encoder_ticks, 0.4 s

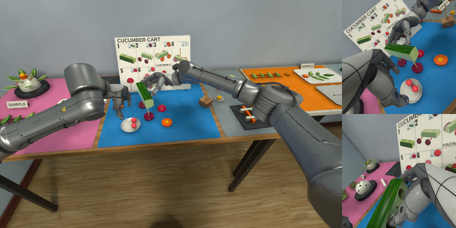R joints 68 33 -61 71 117 -34 25, 757 58 115, -34 81 -48, 93 38 -3, 89, tips 10 -1 134, 25 104 136, 7 104 136, -11 99 131. L joints 49 50 -46 129 44 -86 62, 605 133 130, 0 -7 -100, -97 25 -1, 39, tips 12 -12 134, 16 -89 136, 7 -47 80, -11 -43 71. Torso joints 676. Base. Camera 139 -7 556, 71 -7 -71, -9 -100 0
2819,2423,1359,2854,3375,1666,2328,89,10,-1,134,25,104,136,7,104,136,-11,99,131,2610,2615,1522,3510,2544,1074,2750,39,12,-12,134,16,-89,136,7,-47,80,-11,-43,71,676,0,0,2048

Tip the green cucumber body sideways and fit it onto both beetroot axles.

2816,2420,1360,2849,3375,1665,2327,74,7,13,135,24,97,137,6,99,136,-11,98,132,2610,2616,1522,3511,2544,1074,2750,39,12,-12,134,16,-89,136,7,-47,80,-11,-43,71,676,0,0,2048
